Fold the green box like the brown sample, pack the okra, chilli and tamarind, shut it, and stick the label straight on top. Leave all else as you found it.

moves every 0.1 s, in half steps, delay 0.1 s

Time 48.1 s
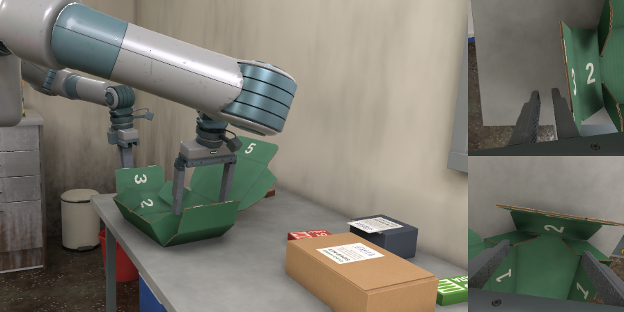C510 R483584526490597522417504444121e509509429 L425591598508599506556500417020e349514641

R496512498498500501495 L539510443
R494512499 L536504447
R493512497496500501496 L533500449
R492512498 L528498455
R490512499496500501490 L525498462e545510484
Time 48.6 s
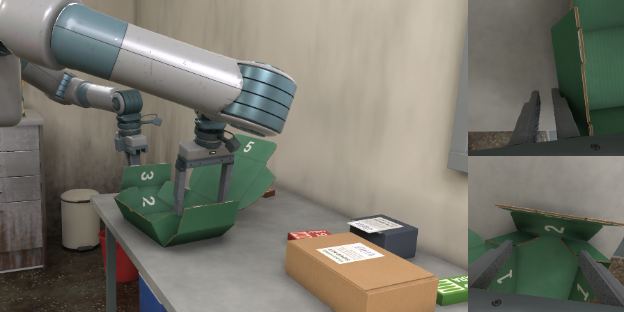C510 R483584526491597521417505444111e509509430 L433592586508599506557500418020e363520637

R488516501496500501500 L517500472e534504489
R487516502494500499480 L513500479
R485520503493498497500 L505500489
R486518504493500497482
R485524503492500498500
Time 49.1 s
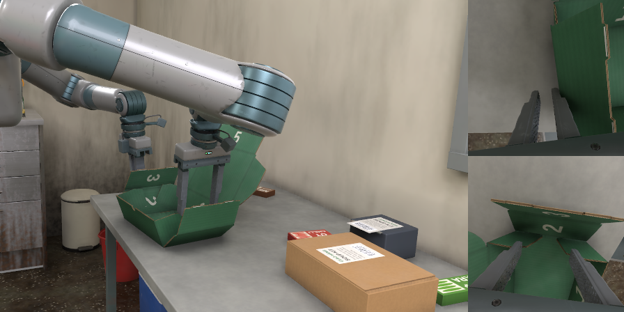C510 R481586526493598518417505444061e509510433 L436592582508599506557500418020e367521635

R488524503493500500483
R487530502491498501500e498508530
R489526502491498504474
R491528501
hold
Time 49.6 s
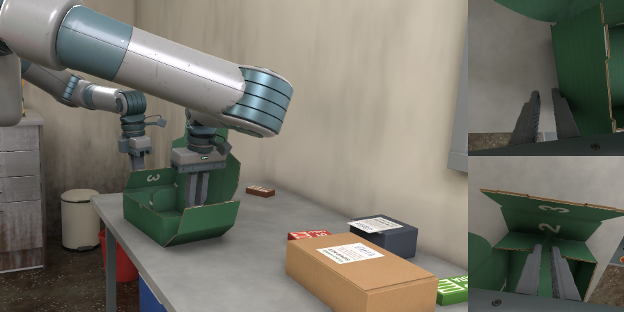C510 R479590528492599512417501444015e509511439 L436592582508599506556500417020e367521635

R498512497
hold
hold
L498468504506500491506
L494438509511500483516
L494422506513500479500
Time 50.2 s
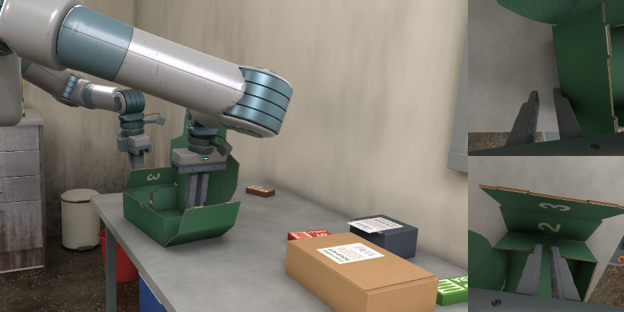C510 R479590527492599512417500444014e509511439 L435587583513599509556500417036e366519636

L496432501512500482510
L506448491511500483500
L514464481512500485512
L519486471511500483500
L523504466512500485508
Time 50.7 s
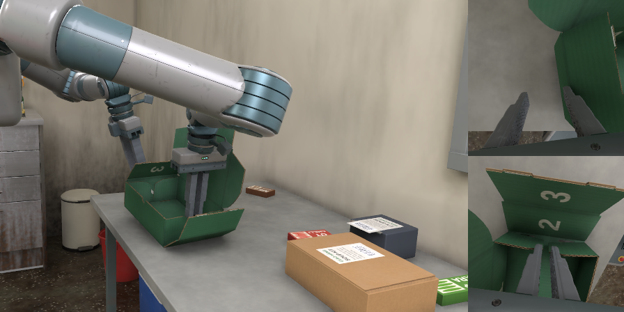C510 R479590527492599512417500444015e509511439 L436576581526595519557500418056e368517636

L523524463507502488500
L524538464e530530477
L519546471
L513552477499500498487
L508554483
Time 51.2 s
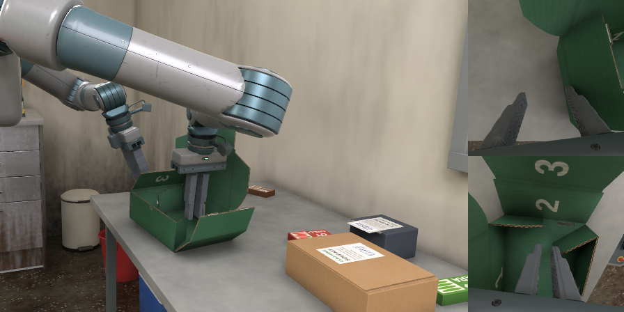C510 R479591527492599512418500443016e509511439 L441585575531593522556501417060e374525631

L503552491499500498478
L498550494
R496502498499500498500 L497546499498500501486
L495540503
L493532507500500500487
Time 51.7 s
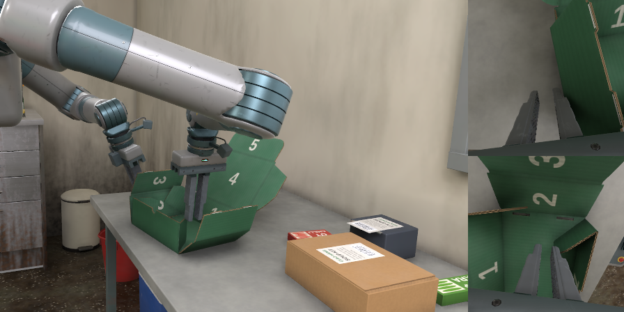C510 R479591527492599511417500444016e509511439 L441595574531593521557500418024e372530629

R499502498 L493526507
L494514506
hold
hold
hold
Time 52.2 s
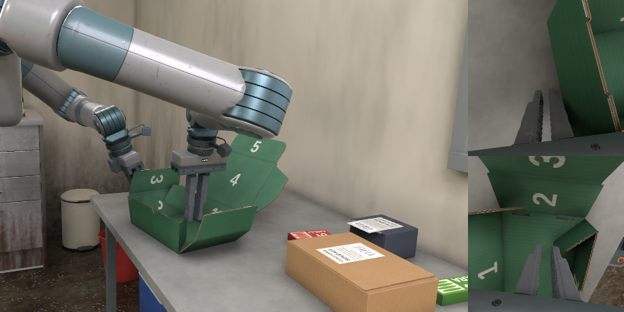C510 R479591527492599511417500444016e509511439 L440599575531593521557500418011e369532629

R499472498503498501500 L485498517494500509503e491476516
R499440498504494502519 L471496536487498521508
R507416493507492503500 L457492558480494531500
R516414484507494503540 L447484564475492534500
R531440474508496504537 L449464561478494529500
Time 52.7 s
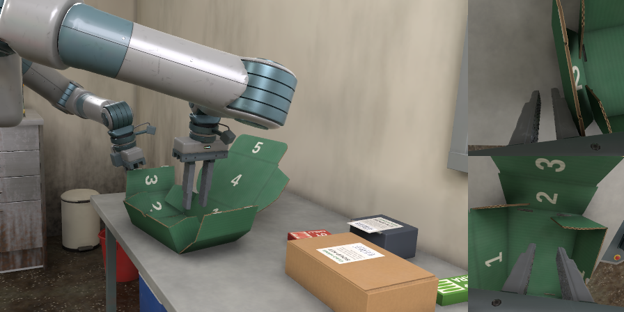C510 R481579526490598514420501441056e511505435 L434598584515598511559500419019e362523635

R540470466508498504540 L457442551484496523500
R547492462508500504537 L468424538492498513500
R547502462507500503528 L477418530496500508500e480442523
R537512468506500501500 L481426522
R526522478 L487440516499500503500
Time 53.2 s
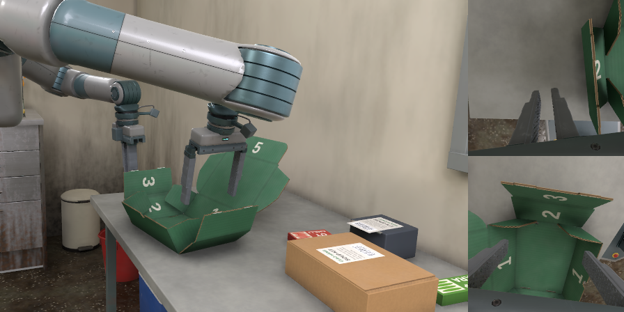C510 R491576519487597520420502440124e510503421 L426582593505600503560500420019e355510641

R514520488 L491464508
L495484503
hold
R499498498
hold
hold
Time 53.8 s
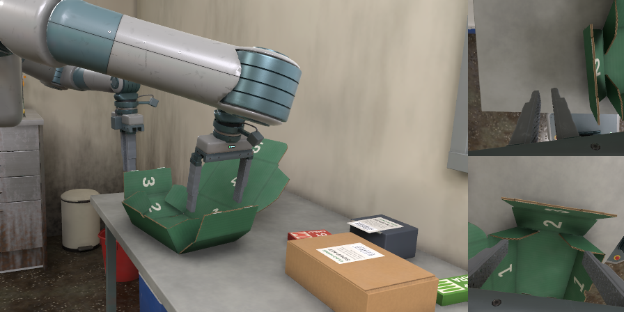C510 R493579517487597520420502440124e509504419 L425578595504600503560500420019e354508642

R499498498501500502500
hold
hold
hold
R500516500501500497496 L505522489504500495500
R501532502e498510508 L514546481506500491500
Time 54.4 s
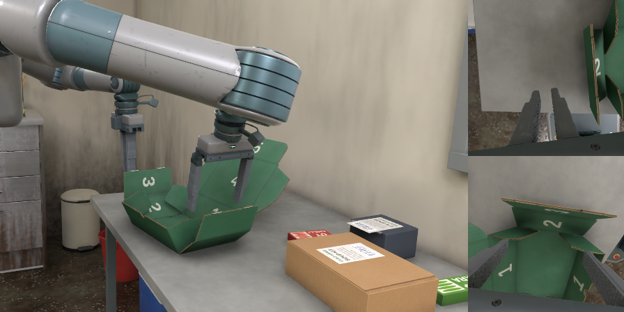C510 R493579517487597521420502440124e509504419 L425578595504600503560500420019e354508642

R500536500 L518560473506500491500
R500526500 L522556471
R497516499500502500500 L527544461
R496510498500502500497 L533530452
R496510498498500501500 L539516447
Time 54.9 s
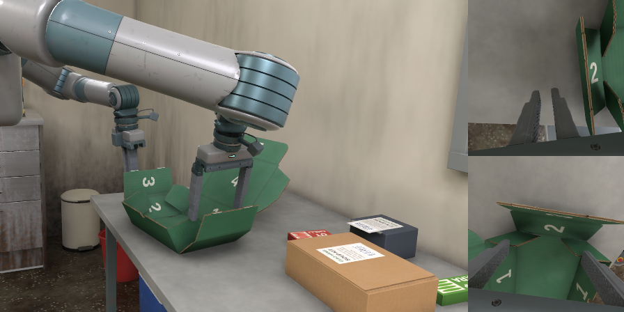C510 R493584518489597521420504441117e509506419 L430590588508599506560500420019e362518638

R494510499498500501497 L541510446
L538504446
R493510500498500501496 L534500451e561512476
R492510498496498501500 L530498458
R490512499496498501490 L526498463
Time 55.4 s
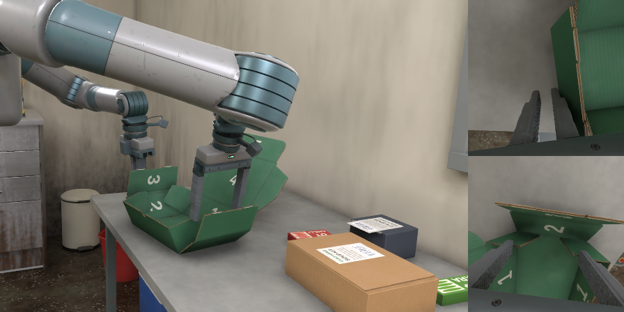C510 R493585518489597522419504441109e509506420 L439592576509599507560500420018e375522632

R488514501494500499500 L520498472
R487514502495500496481 L514498481
R485518503493500497500 L506500491
R488516503495500496481
R487522502493500497500
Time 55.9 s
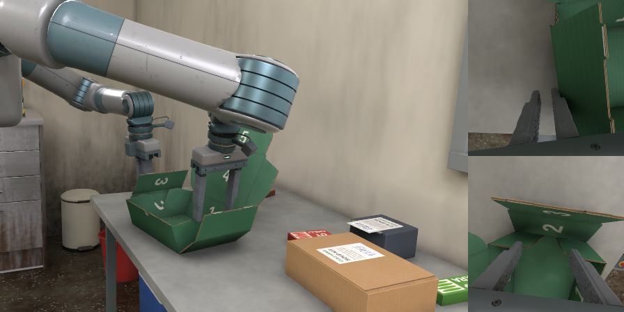C510 R491586518492598518420505441065e509507423 L443592571509599506560500420019e380523629

R487520502492500498483
R486526500489498502500
R487524502491498504475
R490524499492498503500
R494514499 L499498498
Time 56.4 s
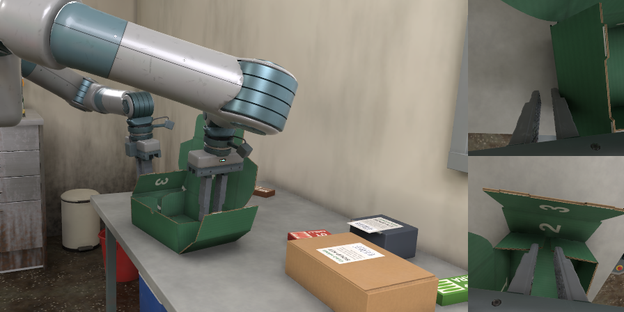C510 R490590519492599512420501440016e509509428 L443592571509599506560500420019e380523629

hold
R496510498
hold
hold
R496512498 L497468502506500494507
R496514498 L494438506512500485517
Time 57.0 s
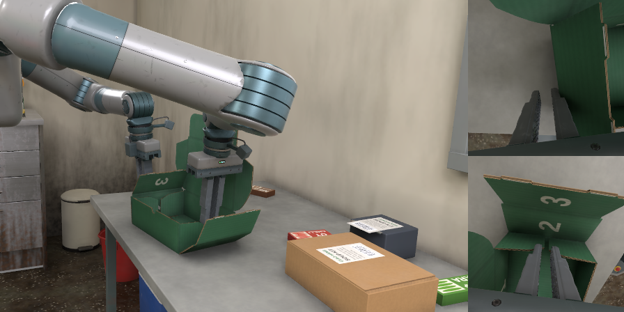C510 R489590519492599512420501440015e509509429 L443591571509599507560500420019e380523630

R496514498 L494418506514502481500
R496516498 L497422502514500481527
L506434494513500484500
L513450484510500486527e533480492
L520468472509500489500
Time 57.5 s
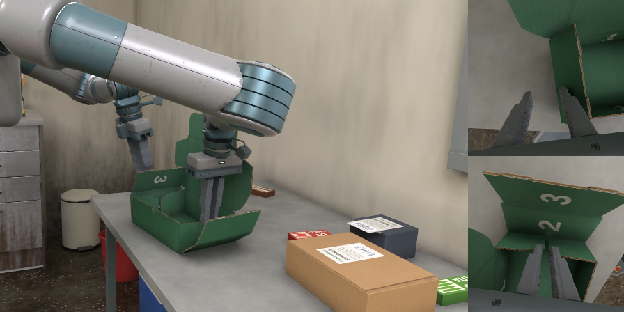C510 R489591519492599512420501440014e509509429 L443575571523596517560500420057e383517631

L522486468508500490512
L520508469506500491500
L517524474506500491505
L513538479
L509544484
